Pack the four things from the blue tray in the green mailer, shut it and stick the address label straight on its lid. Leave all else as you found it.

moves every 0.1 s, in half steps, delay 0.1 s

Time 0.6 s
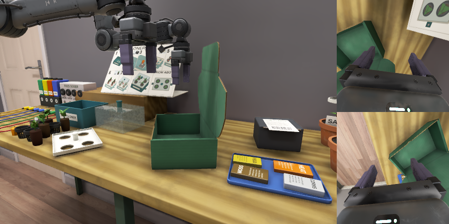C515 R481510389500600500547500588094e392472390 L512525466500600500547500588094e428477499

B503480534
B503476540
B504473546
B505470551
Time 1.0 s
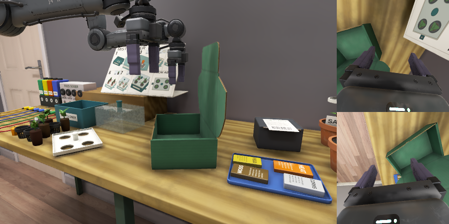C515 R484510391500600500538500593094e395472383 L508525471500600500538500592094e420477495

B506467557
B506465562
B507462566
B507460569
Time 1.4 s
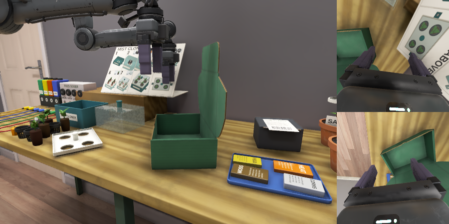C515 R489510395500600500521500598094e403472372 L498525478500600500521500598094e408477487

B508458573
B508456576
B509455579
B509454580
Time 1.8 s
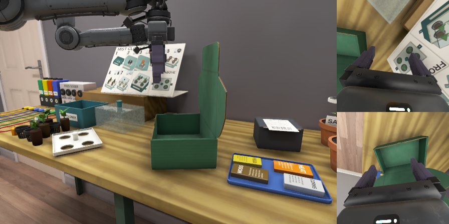C515 R493510402500600500499500600094e415472360 L484525485500600500499500600094e394477473

B509453581
B509453582
B509453582
B509453581
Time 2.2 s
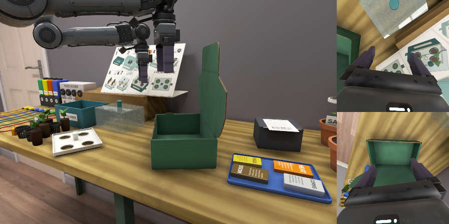C515 R497510411500600500474500597094e432472350 L467525488500600500474500597094e383477455

B509454580
B509454579
B508456576
B508458574
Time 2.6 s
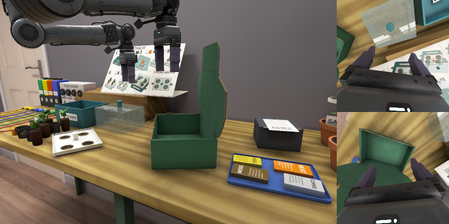C515 R498510420500600500451500587094e450472345 L450525488500600500451500587094e377477434

B507459571
B507461567
B506464562
B506467557
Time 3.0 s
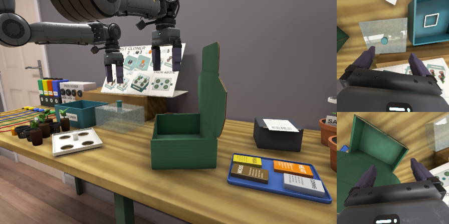C515 R497510428500600500433500574094e467472344 L435525483500600500433500574094e376477415

B505470552
B505473547
B504476541
B503480536
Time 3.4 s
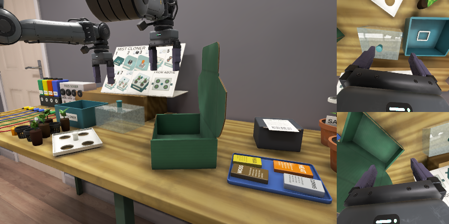C515 R496510434500600500421500562094e479472347 L425525478500600500421500562094e378477401

B502483529
B502487522
B501491516
B500495509
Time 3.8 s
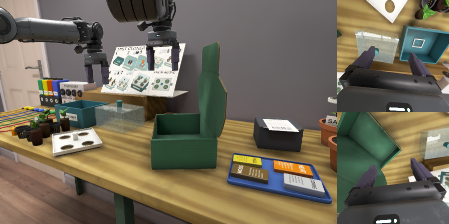C515 R494510437500600500416500554094e486472349 L420525475500600500416500554094e380477394

hold
hold
hold
hold
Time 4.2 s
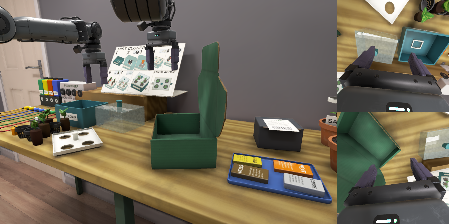C515 R494510437500600500415500553094e487472349 L419525474500600500415500553094e381477392

R504510478500494500469
R508520455500486500500
R512530430500478500500
R515536417500474500500
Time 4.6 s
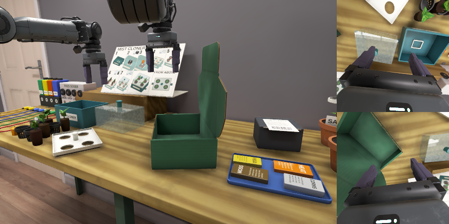C515 R495513433500600500412500548094e487474344 L419525474500600500415500553094e381477392

R516540410500472500500
R517540407500470500500
R517542405500468500500
R518542403499468499500
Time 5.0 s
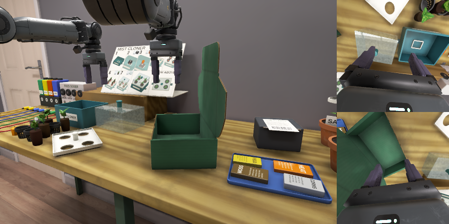C515 R498521413500600500404500528063e484477324 L419525474500600500415500553094e381477392

R517542405499470499500
R518542406500470500500
R517542405500468500500
R517542405500468500500
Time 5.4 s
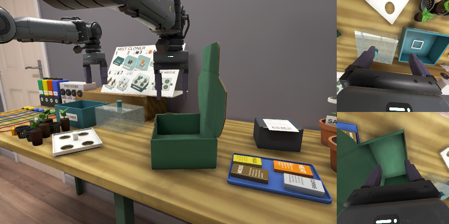C515 R502530392500600500400500504063e477476304 L419525474500600500415500553094e381477392

R518542406500470500500
R517540405500470500500
R518538406499470499500
R521538406499470499500
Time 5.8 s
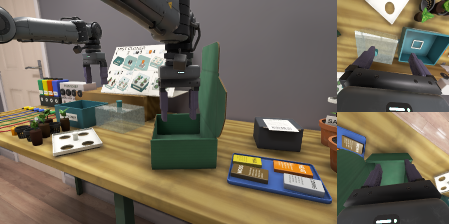C515 R506539370500600501402500480063e468470290 L419525474500600500415500553094e381477392

R532534410500470500500
R540530413500470500500
R555524424500470500500
R572518436500470500500
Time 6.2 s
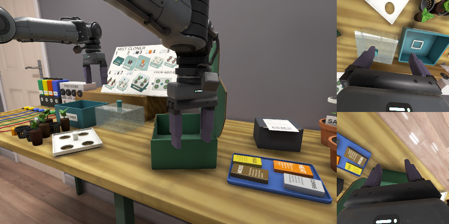C515 R513547350500600500410500457063e460465284 L419525474500600500415500553094e381477392

R585516457500470500500
R592516474499470499500
R595516498499470499500
R591518521499470499500
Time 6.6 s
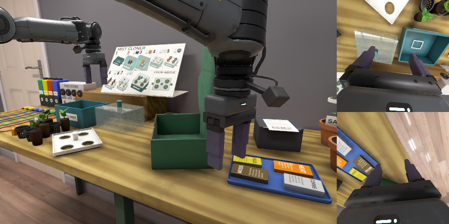C515 R531551340500600501422500437063e464470292 L419525474500600500415500553094e381477392

R578522546500470500500
R566524562500470500500
R548528575500470500500
R532530578500472500500
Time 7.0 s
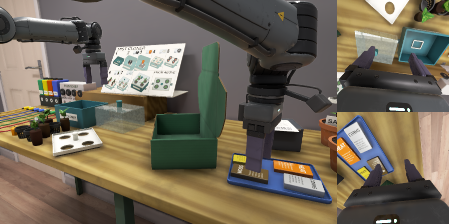C515 R548556349500600500439500421063e485475299 L419525474500600500415500553094e381477392

R519526569500476500500
R514520552500482500500
R508510527
hold
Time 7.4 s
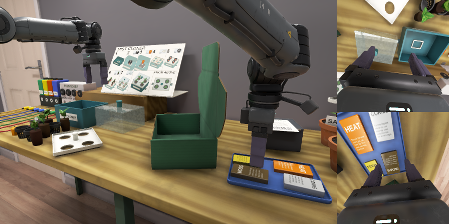C515 R554562363499600500455500411063e499474306 L419525474500600500415500553094e381477392

hold
hold
hold
R491518502500500500503
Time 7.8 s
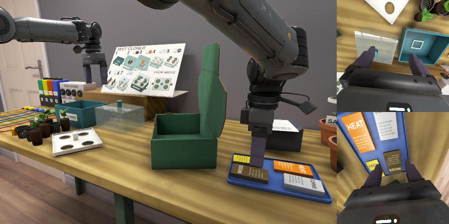C515 R554562364500600500455500410063e500474306 L419525474500600500415500553094e381477392

R486536505
R486544505500498500500
R488542505
R494534503
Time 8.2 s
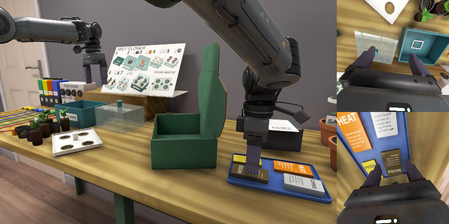C515 R552569365499600500456500410066e502474306 L419525474500600500415500553094e381477392

R497524500e501500507
R500512500
hold
hold
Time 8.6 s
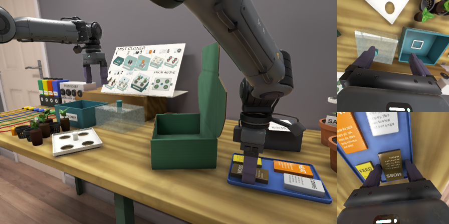C515 R551575366499600500456500410066e503474308 L419525474500600500415500553094e381477392

R501500499499500499484
hold
hold
hold
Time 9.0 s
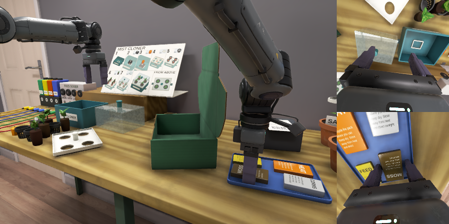C515 R551575365500600500456500410058e503474308 L419525474500600500415500553094e381477392

hold
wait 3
R502478493501502501500
R504456483501506501500
R506446465500512500500
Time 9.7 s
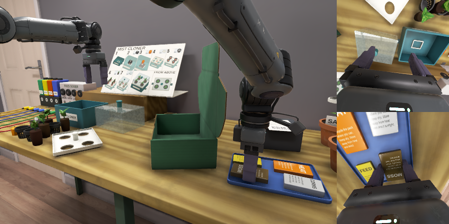C515 R551573365500600500456500410052e502474307 L419525474500600500415500553094e381477392

R502444448500518500500
R488450430500524500500
R471460419500528500500e417500467
R448468423500530500500e404496468
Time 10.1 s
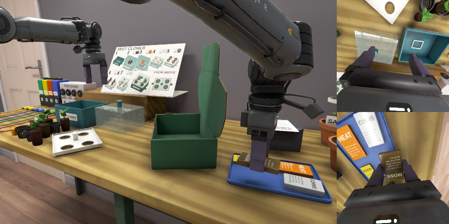C515 R551561354500600500444500417052e492474300 L419525474500600500415500553094e381477392

R427472439500530500500e400488469
R413472460499530501500
R406474485499530501500
R406474512500528500500
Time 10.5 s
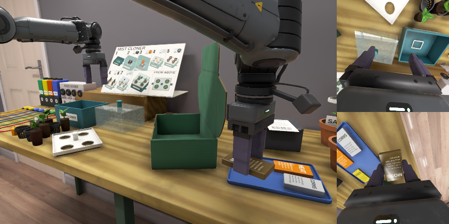C515 R536553340500600500427500432052e470472293 L419525474500600500415500553094e381477392

R410476532500528500500
R423480555500530500500
R436484576500530500500
R452490591500528500500
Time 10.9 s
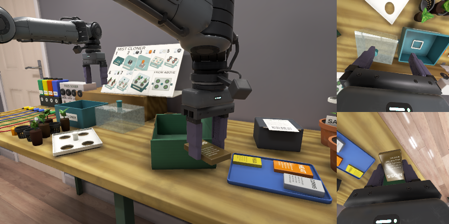C515 R517548347500600500413500450052e460466285 L419525474500600500415500553094e381477392

R467496599500528500500
R481500605501528501500
R490502608501528501500
R494504610500530500500
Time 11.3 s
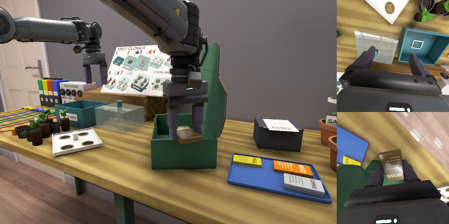C515 R509547368500600500404500471052e470471290 L419525474500600500415500553094e381477392

R495508606500528500500
R498520593500524500500
R497536575500520500500
R497560548501514501500
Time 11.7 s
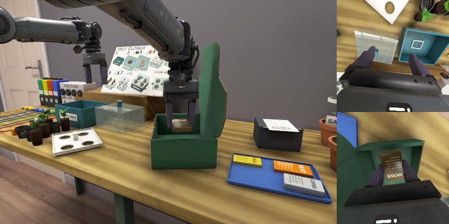C515 R508550391500600499400500491052e480476307 L419525474500600500415500553094e381477392

R497580524501506501500
R500584508
R500576503501500499500
R500556500
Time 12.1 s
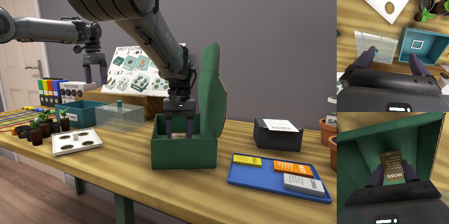C515 R507566398500600499400500498052e483477318 L419525474500600500415500553094e381477392

R499534499500500500511
R500514500
hold
hold
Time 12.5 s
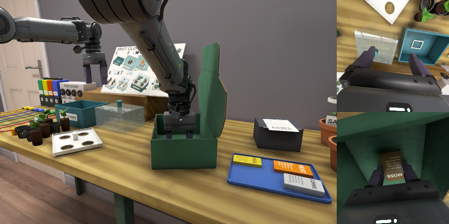C515 R507574398500600499400500498052e485477322 L419525474500600500415500553094e381477392

hold
hold
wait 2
R500478500
R500450500
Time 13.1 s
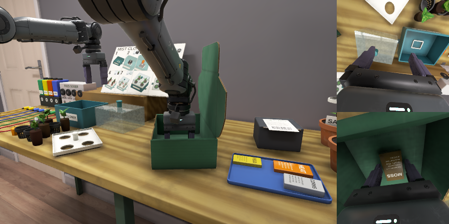C515 R507574398500600500400500498063e485477321 L419525474500600500415500553094e381477392

R501428499
R502416496
R502420482500496500500
R501434462500490500505
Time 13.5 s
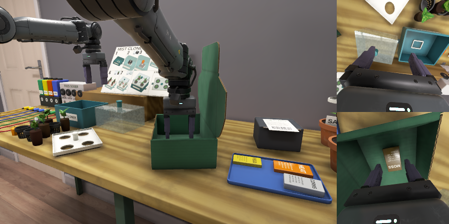C515 R507559398500600500400500498063e483477315 L419525474500600500415500553094e381477392

R502456436500484500500
R503474417500480500500
R504488402500478500500
R504494397500476500500
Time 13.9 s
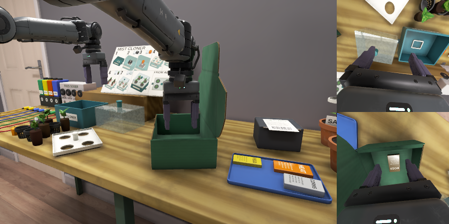C515 R508549385500600500401500487068e477475302 L419525474500600500415500553094e381477392

R507496397500474500500
R511498399500474500500
R520500399497476500500
R531502405497476500500
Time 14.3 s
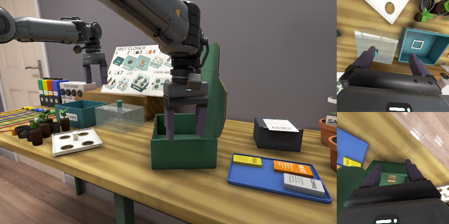C515 R510547362500600501405500468068e467469287 L419525474500600500415500553094e381477392

R549506419500476500500
R563510430500476500500e471506531
R578514449500476500500
R587516468500476500500
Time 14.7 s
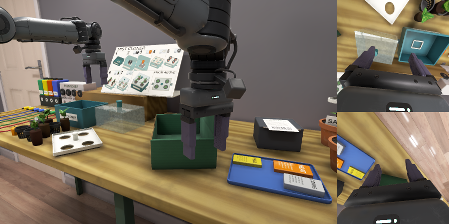C515 R520549343500600500413500451068e458467287 L419525474500600500415500553094e381477392

R595514493500476500500
R597514513499476499500
R596516532499474499500
R590516543500474500500
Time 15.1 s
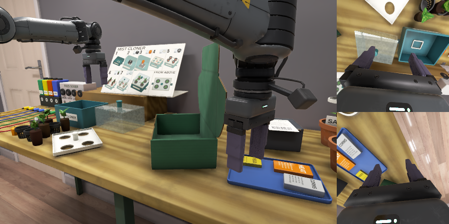C515 R540552341500600501424500435068e471473298 L419525474500600500415500553094e381477392

R586514554500476500500
R583516560499476499500
R583516563499476499500
R582516561500476500500
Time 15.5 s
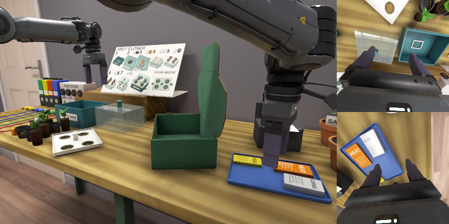C515 R560556352500600500438500422068e494475305 L419525474500600500415500553094e381477392

R579514561501476499500e592480552
R573514555501478499500e583474554
R560512546500482500500e571474549
R546508534500488500500
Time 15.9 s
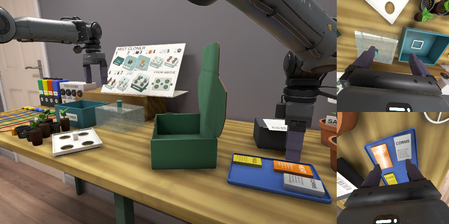C515 R577560366500600500453500412068e515470316 L419525474500600500415500553094e381477392

R523504517500494500500
hold
R499502499
R500500500501500499500
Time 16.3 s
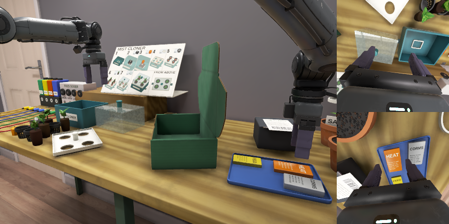C515 R584561370500600500459499409068e523467322 L419525474500600500415500553094e381477392

R500500500
hold
hold
hold
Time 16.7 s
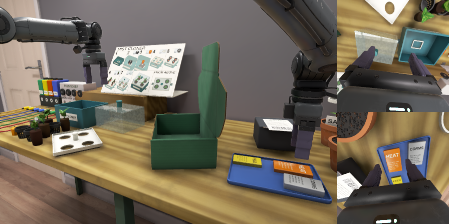C515 R583561370500600500459500409068e523467322 L419525474500600500415500553094e381477392

R501504499500500500495
R501510499
R503516497
R504522496
R504526496
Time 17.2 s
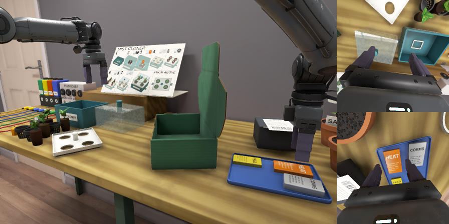C515 R584563370500600500459500409063e524467322 L419525474500600500415500553094e381477392

R504530496
R503534497
R501532499
R500524500
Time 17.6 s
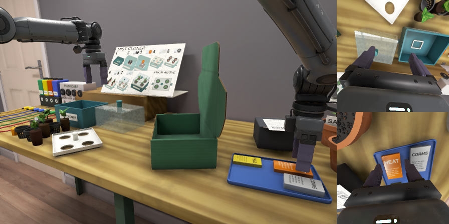C515 R585570369500600500459500409063e527465326 L419525474500600500415500553094e381477392

R500518500
R500510500
hold
hold
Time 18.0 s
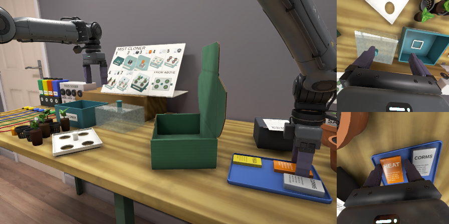C515 R585574369500600500459500409063e528463329 L419525474500600500415500553094e381477392

R499500499500500500487
R500500500
hold
hold
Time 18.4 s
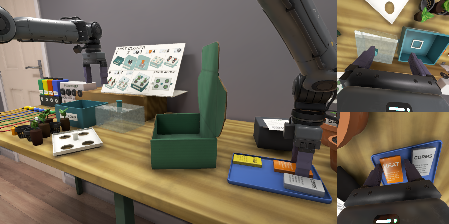C515 R585574369500600500459500409063e528464329 L419525474500600500415500553094e381477392

hold
hold
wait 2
R493484495500502500500
R484466491500504500500
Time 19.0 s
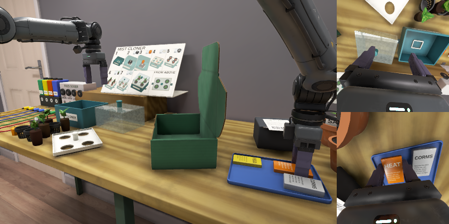C515 R585574369500600500459500409052e528464329 L419525474500600500415500553094e381477392

R466460477499508501500
R450460465500512500500
R432466451500518500500e412534431
R418472444501520501500e399530438
